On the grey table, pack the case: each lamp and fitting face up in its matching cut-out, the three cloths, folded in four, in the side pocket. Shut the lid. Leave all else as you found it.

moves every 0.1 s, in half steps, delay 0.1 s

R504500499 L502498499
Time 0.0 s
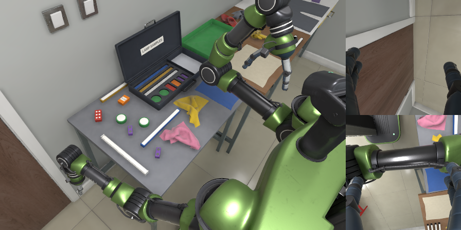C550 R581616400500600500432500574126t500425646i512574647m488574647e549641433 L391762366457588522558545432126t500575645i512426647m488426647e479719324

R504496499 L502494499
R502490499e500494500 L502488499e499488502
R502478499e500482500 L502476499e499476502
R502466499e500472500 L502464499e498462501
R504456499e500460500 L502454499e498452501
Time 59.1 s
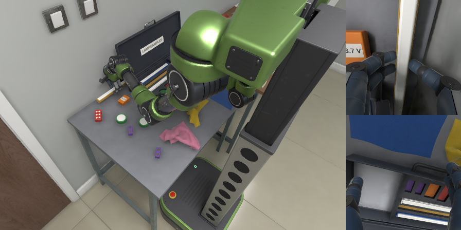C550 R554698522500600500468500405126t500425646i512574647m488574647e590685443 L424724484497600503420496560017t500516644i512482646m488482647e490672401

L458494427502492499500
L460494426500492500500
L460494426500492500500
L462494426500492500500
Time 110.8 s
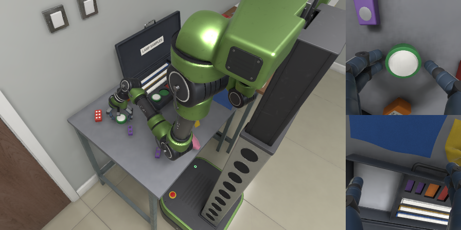C550 R554698522500600500468500405126t500425646i512574647m488574647e590685443 L442731439500600500400500494066t500543645i512459646m488459647e511684372

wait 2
Lt500495500i500505500m500505500
hold
Lt500495500i500505500m500505500
Lt500495500i500505500m500505500
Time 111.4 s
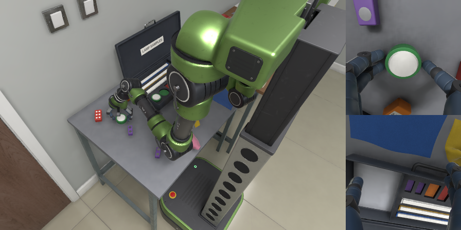C550 R554698522500600500468500405126t500425646i512574647m488574647e590685443 L442731439500600500400500494057t500538645i512464646m488464647e511684372

Lt500495500i500505500m500505500
Lt500495500i500505500m500505500
Lt500495500i500505500m500505500
Lt500498500i500501500m500502500
Lt500493498i500505499m500506498
Lt500488497i500509498m500509498
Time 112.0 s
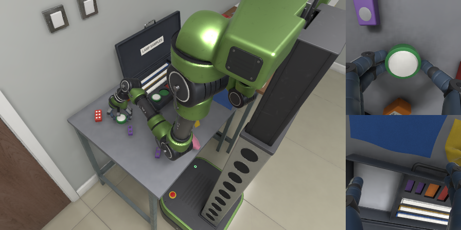C550 R554698522500600500468500405126t500425646i512574647m488574647e590685443 L442731439500600500400500494050t500534646i512467647m488468647e511684372

Lt500486497i500510498m500510498
Li500511498m500511498
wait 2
L501490498
L499482498
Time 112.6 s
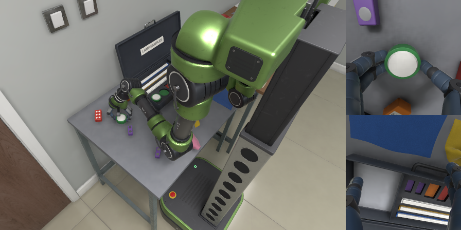C550 R554698522500600500468500405126t500425646i512574647m488574647e590685443 L442730439500600500400500494048t500533645i512468646m488468647e511684372

L499466498
L502454499
L507442504
L515438510
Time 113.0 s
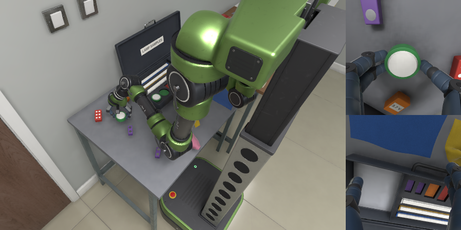C550 R554698522500600500468500405126t500425646i512574647m488574647e590685443 L442724439500600500400500494048t500533645i512468646m488468647e510684372

L530438525
L546444537500502500500
L561458551
L570472561
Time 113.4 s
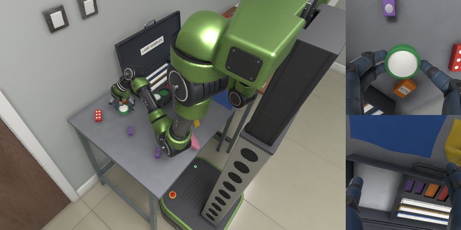C550 R554698522500600500468500405126t500425646i512574647m488574647e590685443 L449714445500600500400500494048t500533645i512468646m488468647e510684376

L576486567500502500500
L579494571
L581498570502504499500
L581498570
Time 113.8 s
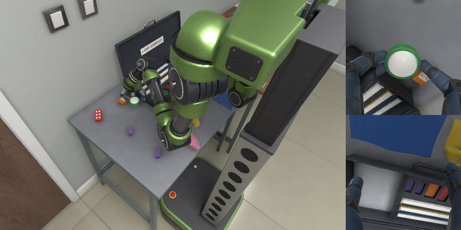C550 R554698522500600500468500405126t500425646i512574647m488574647e590685443 L462712457499600500400499496048t500533645i512468646m488468647e510683382

L581498570
L581498570499502498500
L581498570
L581498570500504500500
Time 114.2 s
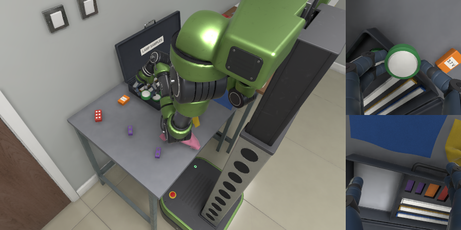C550 R554698522500600500468500405126t500425646i512574647m488574647e590685443 L476712470500600500400500497048t500533645i512468646m488468647e512681390

L581500570
L580500568
L574506562501502498500
L564514554
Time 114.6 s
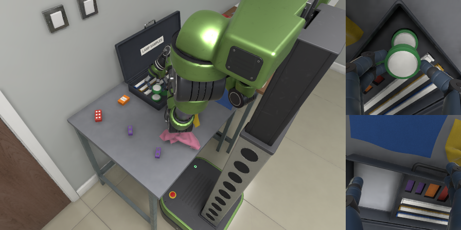C550 R554698522500600500468500405126t500425646i512574647m488574647e590685443 L490713482499600500400499498048t500533645i512468646m488468647e515678399

L547524540
L533528528
L518524513
L509518504
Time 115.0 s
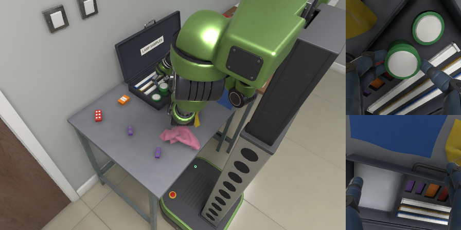C550 R554698522500600500468500405126t500425646i512574647m488574647e590685443 L497717488500600500400500499048t500533645i512468646m488468647e517676403

hold
hold
L499500498
hold
hold
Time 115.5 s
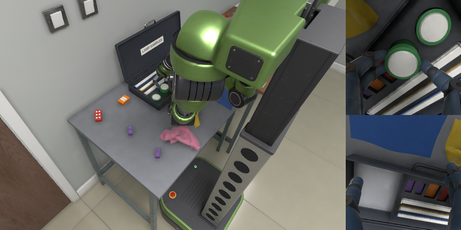C550 R554698522500600500468500405126t500425646i512574647m488574647e590685443 L497719489500600500400500499048t500533645i512468646m488468647e517676403

hold
L499500496
L499504496
L499510496
L499514498
L499516498
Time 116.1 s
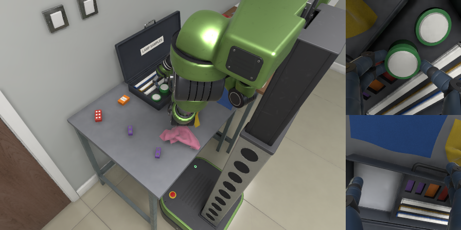C550 R554698522500600500468500405126t500425646i512574647m488574647e590685443 L497720489500600500400500499048t500533645i512468646m488468647e517676403

L499518498
L501518496
L501516496
L501512498
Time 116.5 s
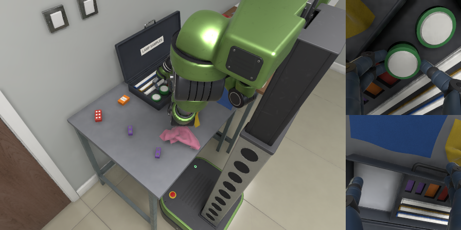C550 R554698522500600500468500405126t500425646i512574647m488574647e590685443 L497723488500600500400500499048t500533645i512468646m488468647e517676402

L499510498
hold
hold
hold
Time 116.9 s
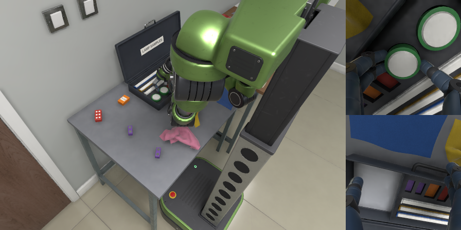C550 R554698522500600500468500405126t500425646i512574647m488574647e590685443 L497725488500600500400500499048t500533645i512468646m488468647e517676402

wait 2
Lt500494499i500506499m500506499
Lt500499500i500501500m500501500
Lt500501500i500498500m500498500
Lt500502500i500497500m500497500
Lt500503500i500496500m500496500
hold
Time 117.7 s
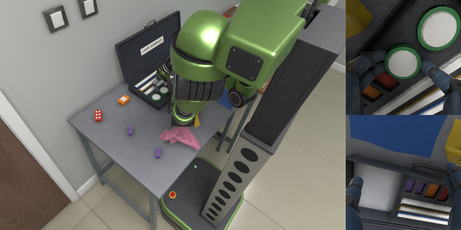C550 R554698522500600500468500405126t500425646i512574647m488574647e590685443 L497725488500600500400500499053t500536645i512465646m488466647e517676402

Li500498500m500497500
hold
Lm500499500
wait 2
R499494498 L501494498
R499480498e498482501 L501482498e501482502
R499462498e500464500 L501462498e501464502
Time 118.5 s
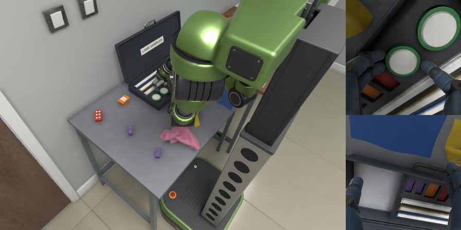C550 R554697522500600500468500405126t500425646i512574647m488574647e590684443 L497724488500600500400500499057t500537645i512463646m488463647e517676402

R501446498e499450502 L499446498t500501500e501448502
R501438496e497448503 L499438498e501446502
R501438496e497448505 L499438496e501448502
R501446498e500448500 L501448498e500448500
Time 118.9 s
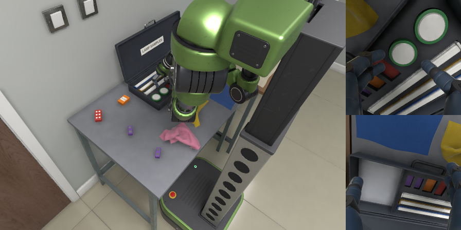C550 R554688522500600500468500405126t500425646i512574647m488574647e590676444 L497714489500600500400500499057t500538645i512463646m488463647e517667403

R499464498e503454495 L501464498e500454500
hold
hold
hold
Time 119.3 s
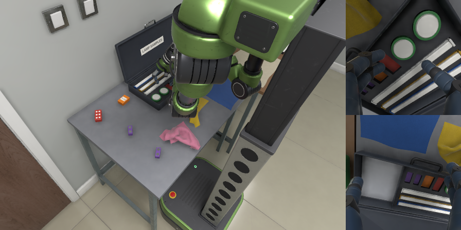C550 R554683522500600500468500405126t500425646i512574647m488574647e590670443 L497710489500600500400500499057t500538645i512463646m488463647e517661402

L499498498
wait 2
L486498489t500499500i500501500m500501500
L469498480500498500500t500495500i500504500m500504500
L437500464500496500500t500497500i500503500m500503500
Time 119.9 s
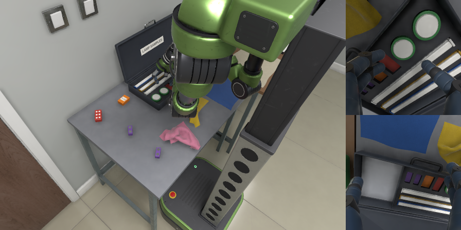C550 R554683522500600500468500405126t500425646i512574647m488574647e590670443 L496710488500600500400500499057t500537645i512464646m488464647e516662401

L413500451500494500500t500497500m500503500
L393500440501492502500t500492499i500507499m500507499
L385500434501492502500t500498500i500502500m500502500
L382500432500492500500t500493499i500506499m500506499
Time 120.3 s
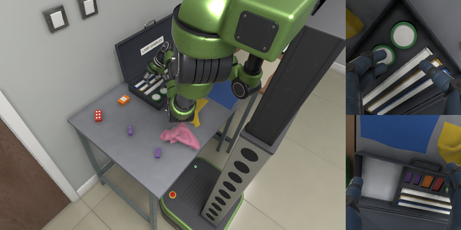C550 R554683522500600500468500405126t500425646i512574647m488574647e590670443 L480710480500600500400500495045t500531645i512469646m488469646e512664395

L380500433500492500500t500503501i500499501m500498501
L380500433500490500500
L380502431499490502500
L380502431499490502500m500499500
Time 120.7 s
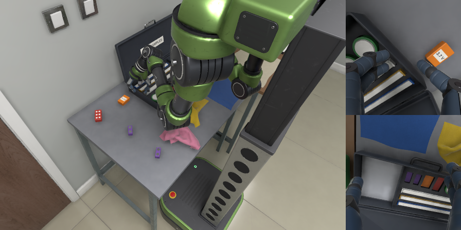C550 R554683522500600500468500405126t500425646i512574647m488574647e590670443 L460711469501600500401501490046t500532646i512469647m488469647e507665390

L380502433499492502500
L380500433501492502500
L380500433501490502500
L380502433501490502500
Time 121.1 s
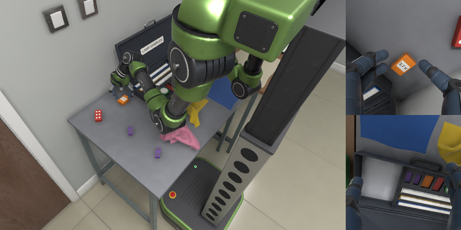C550 R554683522500600500468500405126t500425646i512574647m488574647e590670443 L438711457500600500401500485047t500533646i512469647m488468647e501665387

L383506436501492502500
L391518442501494502500
L407532452
L434544467501496502500
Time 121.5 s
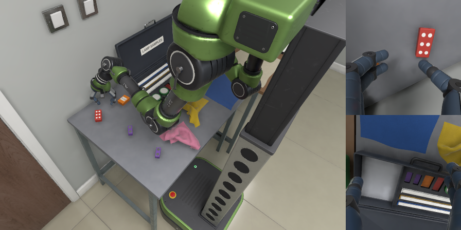C550 R554683522500600500468500405126t500425646i512574647m488574647e590670443 L418713447500600500402500480047t500533646i512469647m488468647e494663387

L459548481
L482542489
L493528496
L499514498
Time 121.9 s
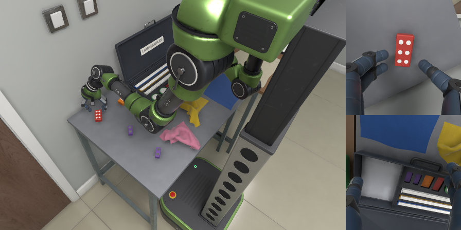C550 R554683522500600500468500405126t500425646i512574647m488574647e590670443 L411721444500600500402500479047t500533646i512469647m488468647e491663388

hold
hold
hold
L501502498t500499500i500501500m500501500
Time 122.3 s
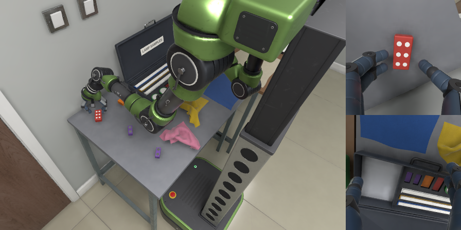C550 R554683522500600500468500405126t500425646i512574647m488574647e590670443 L411723444499600500402500479047t500533646i512469647m488468647e491663388

L503506495t500495499i500504499m500504499
L504512493499500498500t500499500i500501500m500501500
L505516490t500499500m500501500
L505520490t500501500i500499500
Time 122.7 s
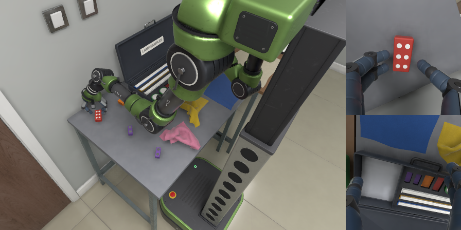C550 R554683522500600500468500405126t500425646i512574647m488574647e590670443 L411724443500600500402500479044t500531646i512470647m488470647e491663387

L506524492
L505524494
L503524497
L501518498
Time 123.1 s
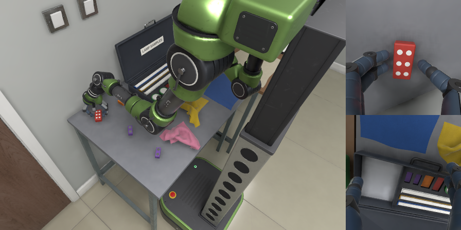C550 R554683522500600500468500405126t500425646i512574647m488574647e590670443 L412729442500600500402500479044t500531645i512470647m488470647e492663387

L501512498
L501506498
hold
L501500498498500501500
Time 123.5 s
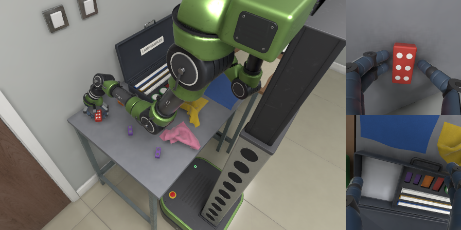C550 R554683522500600500468500405126t500425646i512574647m488574647e590670443 L412731442500600500402500479044t500531645i512470647m488470647e492663387

hold
hold
hold
Lt500495500i500505500m500505500
hold
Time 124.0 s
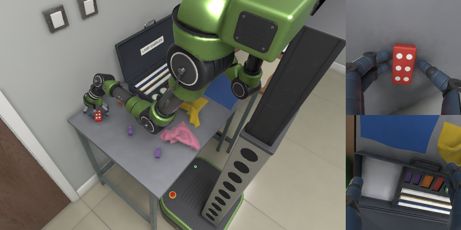C550 R554683522500600500468500405126t500425646i512574647m488574647e590670443 L412731442500600499402500479043t500530645i512471647m488471647e491663387

Lt500495500i500505500m500505500
Lt500495500i500505500m500505500
Lt500495500i500505500m500505500
Lt500498500i500505500m500505500
Lt500498499i500502499m500502499
Lt500494498i500503499m500504499
